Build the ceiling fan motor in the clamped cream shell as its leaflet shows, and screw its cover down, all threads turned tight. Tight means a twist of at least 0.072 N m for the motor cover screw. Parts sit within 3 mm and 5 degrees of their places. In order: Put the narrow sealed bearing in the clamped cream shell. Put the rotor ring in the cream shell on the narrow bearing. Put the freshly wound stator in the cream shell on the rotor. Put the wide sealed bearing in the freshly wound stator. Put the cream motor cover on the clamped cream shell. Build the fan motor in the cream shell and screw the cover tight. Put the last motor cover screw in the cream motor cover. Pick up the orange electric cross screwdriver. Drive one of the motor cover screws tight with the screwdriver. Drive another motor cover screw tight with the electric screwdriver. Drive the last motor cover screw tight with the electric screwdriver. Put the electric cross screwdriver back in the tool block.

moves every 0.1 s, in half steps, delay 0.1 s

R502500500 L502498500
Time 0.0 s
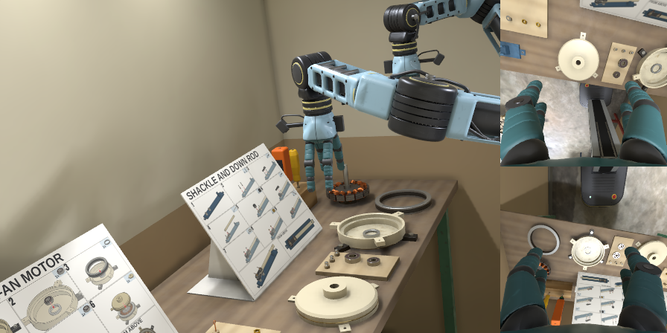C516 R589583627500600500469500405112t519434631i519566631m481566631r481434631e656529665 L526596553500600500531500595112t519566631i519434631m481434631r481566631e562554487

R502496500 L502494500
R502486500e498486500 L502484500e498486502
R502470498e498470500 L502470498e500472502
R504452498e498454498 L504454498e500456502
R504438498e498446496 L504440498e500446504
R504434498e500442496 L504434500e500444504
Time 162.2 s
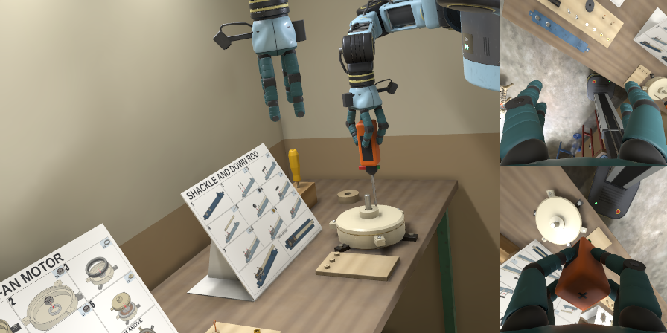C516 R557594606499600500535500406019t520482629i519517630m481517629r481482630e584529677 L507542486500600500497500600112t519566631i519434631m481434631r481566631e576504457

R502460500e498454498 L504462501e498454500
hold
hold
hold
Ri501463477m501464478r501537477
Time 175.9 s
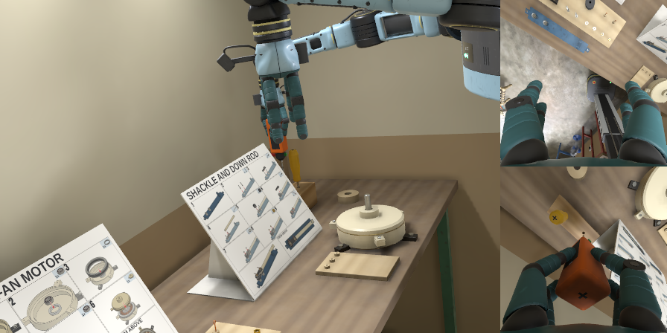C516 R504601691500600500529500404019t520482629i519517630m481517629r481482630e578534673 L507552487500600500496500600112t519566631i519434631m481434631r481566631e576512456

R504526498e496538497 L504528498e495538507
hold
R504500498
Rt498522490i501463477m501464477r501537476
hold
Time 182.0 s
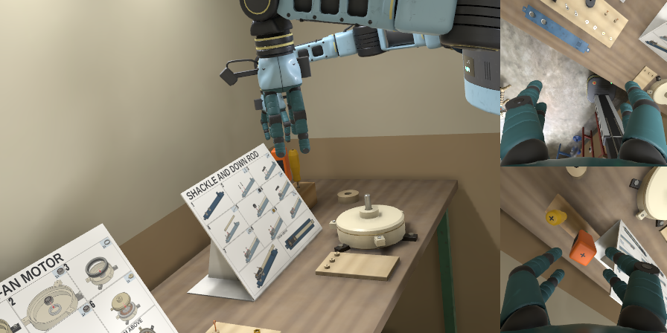C516 R504604690500600500529500404059t519462631i519538631m481538631r481462631e579541674 L507557487500600500496500600112t519566631i519434631m481434631r481566631e576518457

done
